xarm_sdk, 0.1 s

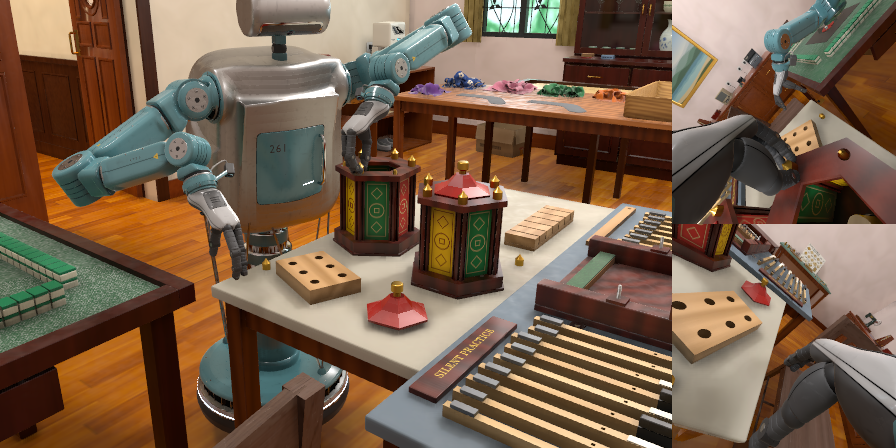R 474 -346 69, -1 0 -100, 100 0 -1, 96, tips 15 -12 123, 21 106 124, 4 106 125. L 460 -15 197, 10 0 -100, -26 97 -3, 10, tips 16 -33 124, 24 -57 125, 6 -58 125. Base. Camera 1496 -814 544, -77 54 -34, 58 81 -1
right.set_servo_cartesian([473.8, -346.1, 68.8, -179.7, 0.1, 90.1])
right.set_gripper_position(850)
right.move_thumb(15.0, -12.0, 123.1)
right.move_index(21.2, 105.6, 124.3)
right.move_middle(4.0, 106.3, 125.3)
left.set_servo_cartesian([460.1, -15.5, 197.5, -178.5, 5.3, -164.7])
left.set_gripper_position(85)
left.move_thumb(15.5, -33.2, 124.2)
left.move_index(23.5, -57.2, 125.5)
left.move_middle(5.8, -58.3, 124.8)
base.move(0.0, 0.0, 0.0)

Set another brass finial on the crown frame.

right.set_servo_cartesian([473.8, -345.9, 68.8, -179.7, 0.1, 90.0])
left.set_servo_cartesian([459.9, -15.2, 196.2, -178.6, 5.3, -164.8])
left.set_gripper_position(0)
left.move_thumb(16.0, -40.2, 122.7)
left.move_index(23.0, -53.2, 124.4)
left.move_middle(5.8, -56.0, 123.8)
